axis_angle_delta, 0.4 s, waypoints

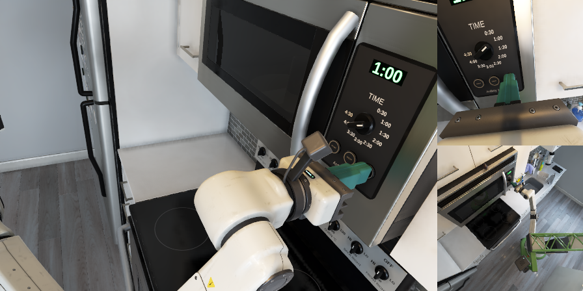R 523 -648 1553, 71 -70 0, -70 -71 0, 0. Camera 101 -540 1815, 81 23 -54, 33 -94 10

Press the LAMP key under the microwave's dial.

position: 0.7 -0.8 0.0; rotation: -0.09 -0.09 0.99 0.4; gripper: 0.0
